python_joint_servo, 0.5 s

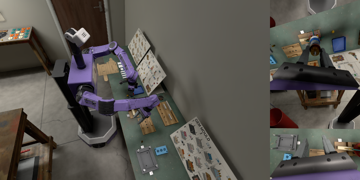R joints 139 43 24 89 -9 -127 43, 431 -404 204, -53 -19 -82, -33 94 0, 49. L joints 116 -12 78 69 -29 -102 91, 426 -160 231, 0 0 -100, 30 95 0, 37. Torso joints 729. Base. Camera 296 -880 1171, 13 61 -78, 99 -16 4
right.servo_j([2.420, 0.758, 0.412, 1.556, -0.165, -2.214, 0.759])
right.gripper.move(0.049)
left.servo_j([2.018, -0.203, 1.365, 1.209, -0.507, -1.772, 1.583])
left.gripper.move(0.037)
torso.move(0.729)
base.move(0.000, 0.000, 0.000)

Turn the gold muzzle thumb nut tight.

right.servo_j([2.422, 0.760, 0.411, 1.557, -0.166, -2.214, 0.760])
left.servo_j([2.073, -0.218, 1.306, 1.203, -0.445, -1.724, 1.796])
left.gripper.move(0.000)
